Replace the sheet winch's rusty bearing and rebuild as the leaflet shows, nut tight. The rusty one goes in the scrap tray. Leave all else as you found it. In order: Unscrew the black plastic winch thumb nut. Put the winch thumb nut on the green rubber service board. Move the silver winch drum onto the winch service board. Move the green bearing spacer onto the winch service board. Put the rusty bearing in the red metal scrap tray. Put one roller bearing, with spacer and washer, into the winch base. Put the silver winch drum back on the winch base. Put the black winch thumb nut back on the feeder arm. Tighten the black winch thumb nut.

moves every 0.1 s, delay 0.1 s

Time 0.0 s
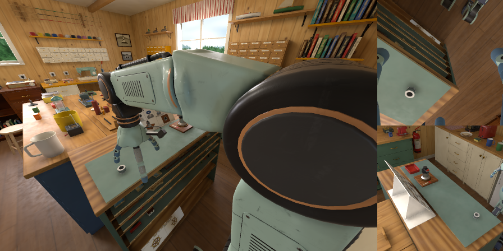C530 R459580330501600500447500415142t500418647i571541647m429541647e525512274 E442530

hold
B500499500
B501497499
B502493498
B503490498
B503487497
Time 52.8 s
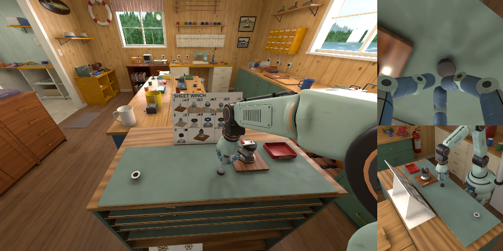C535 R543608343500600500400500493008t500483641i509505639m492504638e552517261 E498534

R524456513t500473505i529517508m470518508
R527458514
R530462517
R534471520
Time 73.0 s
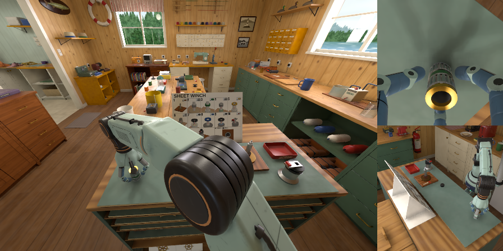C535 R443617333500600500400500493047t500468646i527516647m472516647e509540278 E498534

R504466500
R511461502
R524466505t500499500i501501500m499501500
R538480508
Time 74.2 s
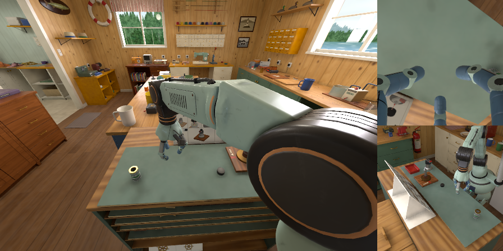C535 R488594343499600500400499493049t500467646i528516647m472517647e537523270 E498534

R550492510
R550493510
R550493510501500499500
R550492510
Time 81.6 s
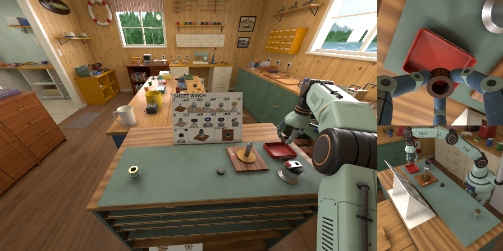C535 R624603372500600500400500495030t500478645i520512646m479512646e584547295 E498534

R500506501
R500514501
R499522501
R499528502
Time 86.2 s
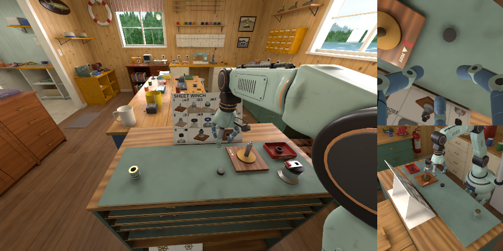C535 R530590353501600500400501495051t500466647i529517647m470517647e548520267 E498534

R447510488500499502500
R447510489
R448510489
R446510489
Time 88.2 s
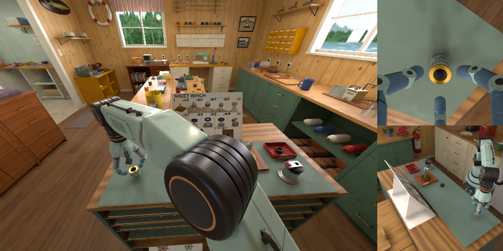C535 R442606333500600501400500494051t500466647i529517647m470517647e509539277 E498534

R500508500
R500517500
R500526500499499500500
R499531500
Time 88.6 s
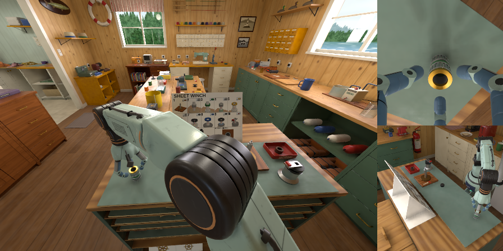C535 R442613333500600500400500493051t500466647i529517647m470517647e509540278 E498534

R499526500500500500500
R500518500
R500513500
R500510500
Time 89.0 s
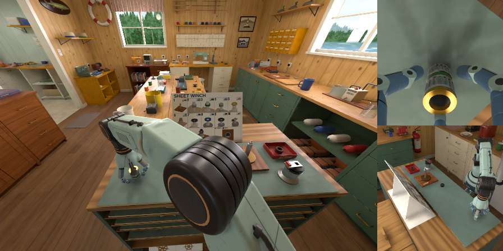C535 R442622333500600500400500493051t500466647i529517647m470517647e508541279 E498534

hold
R500501500
Rt500506500i494497500m505497500
Rt500512500i489494500m511494500
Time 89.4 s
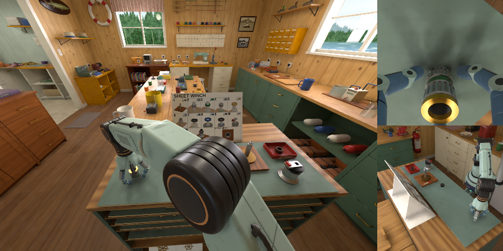C535 R442623333500600500400500493046t500469647i527516647m472516647e508542279 E498534

Rt500512500i489494500
Rt500512500i489493500m511494500
Rt500502498i498498498m502499498
Rt500505496i493495495m506496496
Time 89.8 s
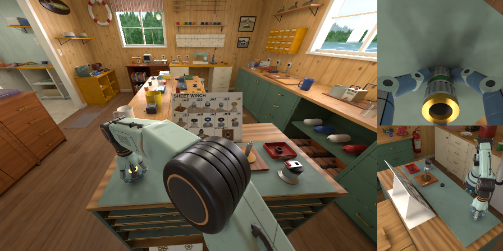C535 R442623333500600500400500493032t500476647i521513648m479512647e508542279 E498534

Rt500509494i487492492m511493493
Rm512493494
Ri488493494m511494495
Ri489492494
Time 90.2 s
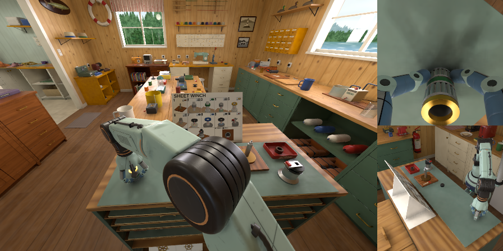C535 R442623333500600500400500493030t500476646i520512646m480511646e508542279 E498534

hold
hold
R500496500
R500491500
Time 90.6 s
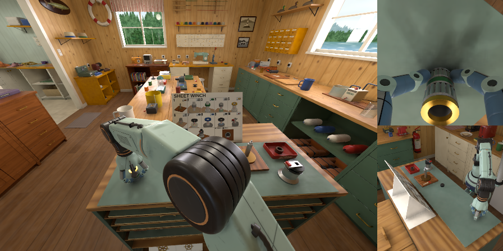C535 R442623333500600500400500493030t500476646i520512646m480511646e508542279 E498534

R500485500
R500479500
R501471499
R501463500
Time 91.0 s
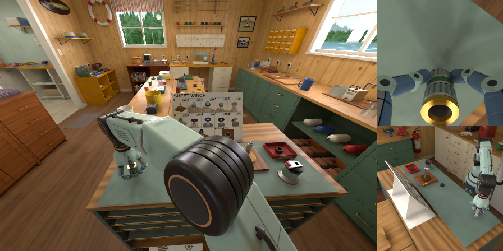C535 R442614333500600500400500493030t500476646i520512646m480511646e509540278 E498534

R502457500
R507454501
R522465505
R538478508
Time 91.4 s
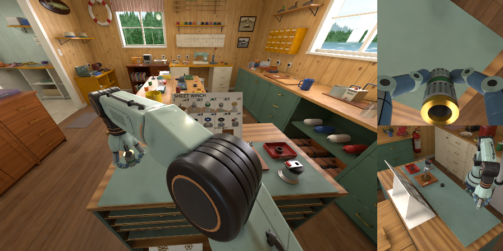C535 R449595335500600500400500493030t500476646i520512646m480511646e512537276 E498534

R548486510
R552491511
R553494511
R551494510i490491495
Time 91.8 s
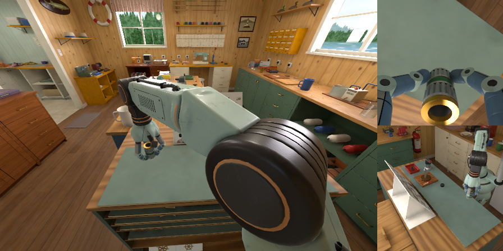C535 R468592339499600500400499493030t500476646i520512646m480511646e526528273 E498534

R551493510
R552493510
R551493511
R552493511
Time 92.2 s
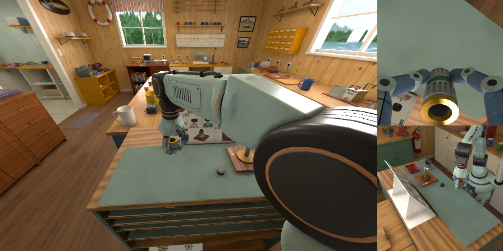C535 R491589343499600500400499493030t500476646i521511646m480511646e537523269 E498534

R552494511
R551494510
R551493511
R552493511
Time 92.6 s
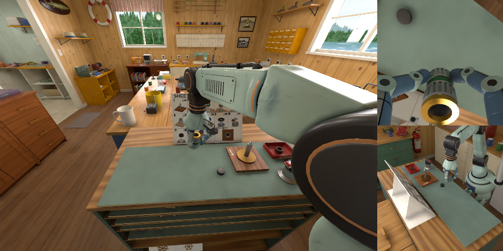C535 R516586349499600500400499493030t500476646i521511646m480511646e544520267 E498534

R553494511
R551494510
R552493510
R551493511
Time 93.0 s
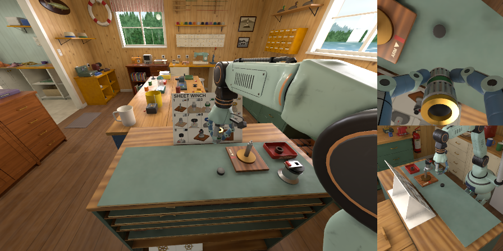C535 R539583354499600500400499493030t500476646i521511646m480511646e550520267 E498534

R551494511
R552496511
R550499510
R547500510501500498500
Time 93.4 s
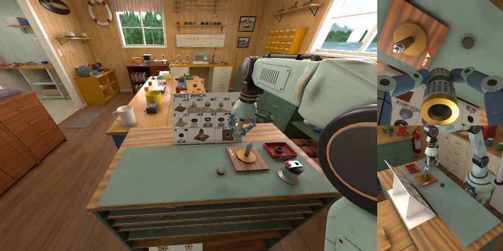C535 R558582358499600499400499493030t500476646i521511646m480511646e555522271 E498534

R540501508
R531501506500500499500
R521501505
R513501503
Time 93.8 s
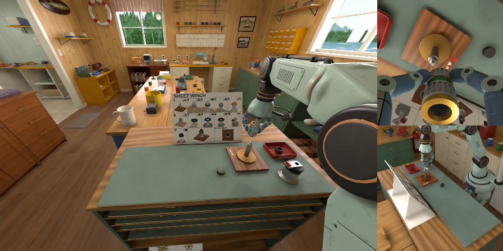C535 R572583361500600500400500493030t500476646i521511646m480511646e559524275 E498534

R506500501
hold
hold
hold
R500507500
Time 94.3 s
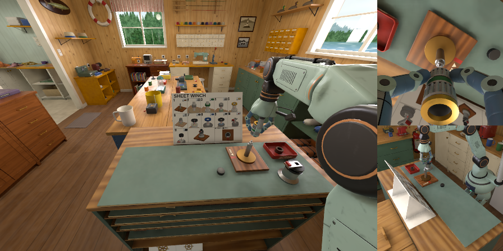C535 R574583361500600500400500493030t500476646i521511646m480511646e559524275 E498534

R500516501
R499523501i489492495m509493496
R499526501
R500523500
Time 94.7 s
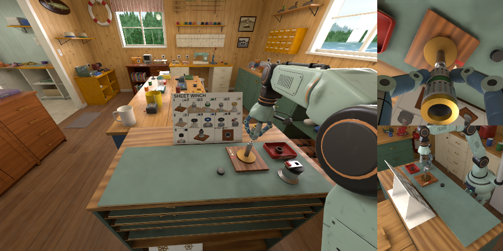C535 R574590362500600500400500493030t500476646i521511646m480511646e559525276 E498534

R500518500
R500514500
R500512500
R500507500
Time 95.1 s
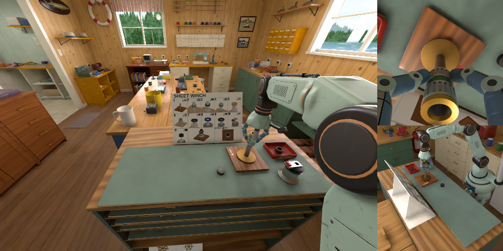C535 R574599362500600500400500493030t500476646i521511646m480511646e559525276 E498534

hold
hold
hold
R500504500
R500510500
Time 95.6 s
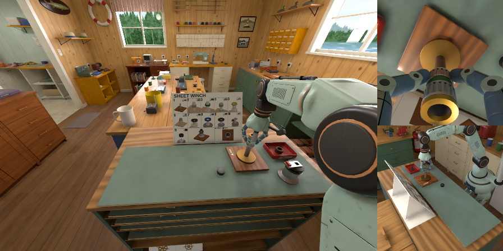C535 R574600362500600500400500493030t500476646i521511646m480511646e559525276 E498534

R500516500
R500520500
R500524500
R500525500
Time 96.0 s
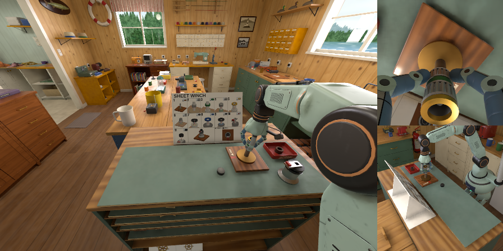C535 R574609361500600500400500493030t500476646i521511646m480511646e559526278 E498534

R500522500
R500517500
R500513500
R500508500
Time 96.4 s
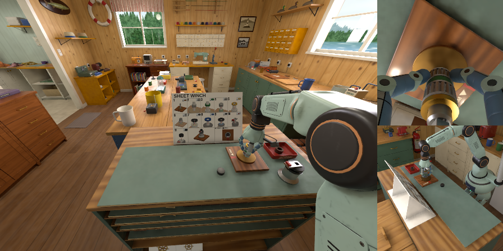C535 R574616361500600500400500493030t500476646i521511646m480511646e560527280 E498534

R500504500
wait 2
Rt500505498i494496497m505497498
Rt500499500i499500500m501500500
Rt500498500i502501500m498501500
Rt500496500i504502500m496502500
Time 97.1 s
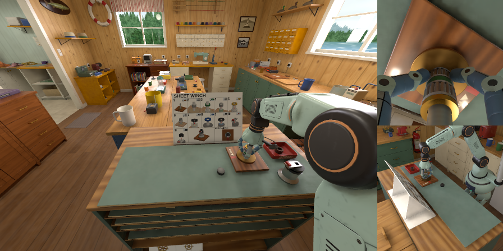C535 R574618362500600500400500493033t500474646i522512646m479511646e560527280 E498534

Rt500493500i507504500m493504500
Rm493504500
Rm495503501
Rm498502501
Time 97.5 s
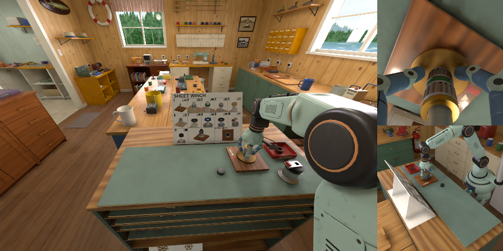C535 R574618361500600500400500493048t500467646i528516646m472515646e560527280 E498534

R500497500t500500501
R500491500
R500482500
R500474499
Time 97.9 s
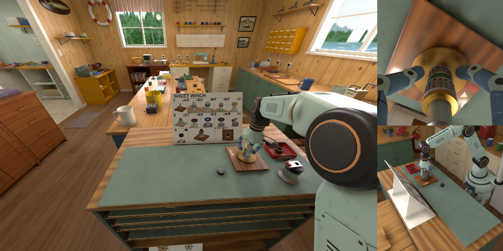C535 R574614361500600500400500493049t500467647i529516646m472516647e559527279 E498534

R500467500
R500461500
R501456499
R501455499
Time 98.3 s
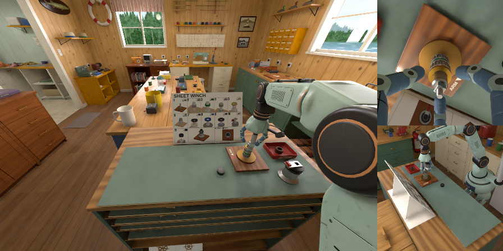C535 R574595361500600500400500493049t500467647i529516646m472516647e559525276 E498534

R509460494t500489500i510506501m490506500
R521472485
R532486477
R538498474
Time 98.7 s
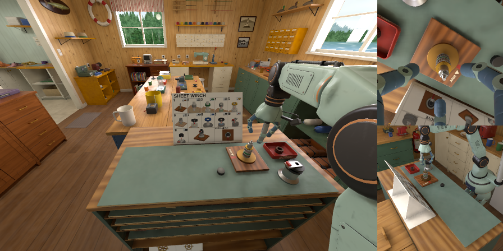C535 R584585354500600500400500493070t500457647i538521647m463522647e561522271 E498534

R540507473
R540513473
R538515474
R535515475
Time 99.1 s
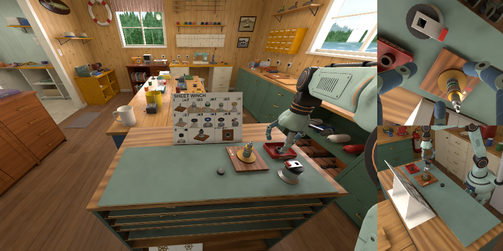C535 R601590343499600500400499493071t500457647i538522647m462522647e563519265 E498534

R531514478
R525512483
R518509488
R511505492
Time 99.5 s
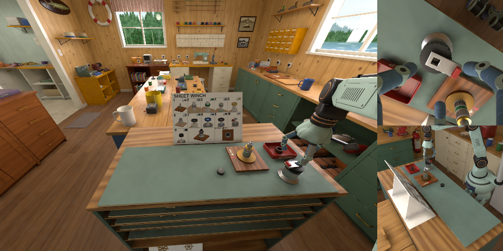C535 R610595337499600500400499493071t500457647i538522647m462522647e565519263 E498534

R506503495
hold
hold
hold
R501506501
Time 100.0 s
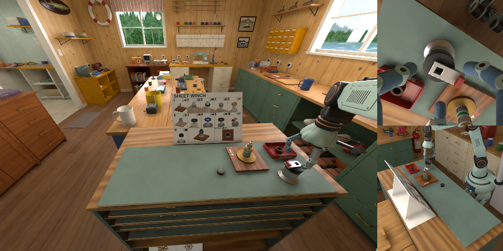C535 R612595335500600500400500493071t500457647i538522647m462522647e565518263 E498534

R501513501500499500500
R501522500500498500500
R500528500500498500500
R500529500500498500500
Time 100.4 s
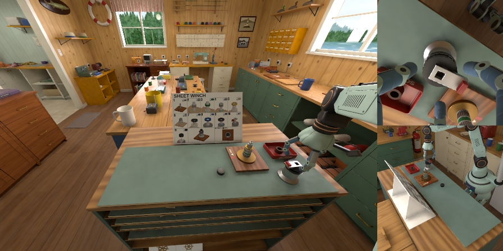C535 R612602335500600500400500492071t500457647i538522647m462522647e566519264 E498534

R501526500
R501522500
R500516500
R499511500
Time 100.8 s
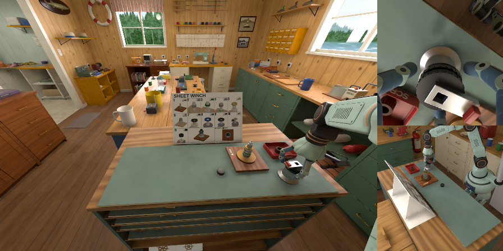C535 R612614335500600500400500490071t500457647i538522647m462522647e568521267 E498534

R500509500
hold
R500502500
Rt500506500i494497500m505497500
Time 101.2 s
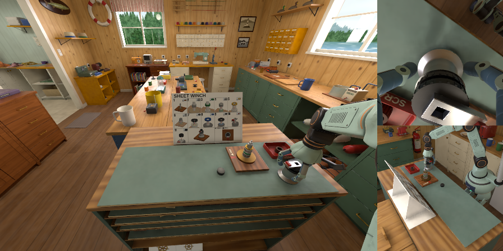C535 R612616335500600500400500490071t500457647i538522647m462522647e568521267 E498534

Rt500513500i489494500m511494500
Rt500513500i489494500
Rt500513500i489494500m511494500
Rt500502499i492496499m508495499
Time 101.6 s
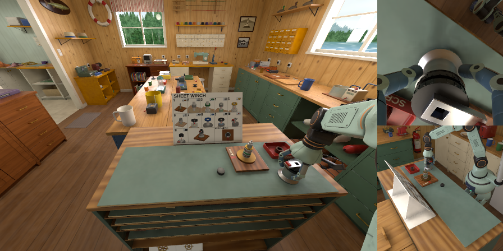C535 R612616335500600500400500490050t500468648i529517648m471517648e568521267 E498534

Rt500507497i491495496m508495497
Rt500514494i484490492m516491493
Rt500519493i478488490m521488490
hold
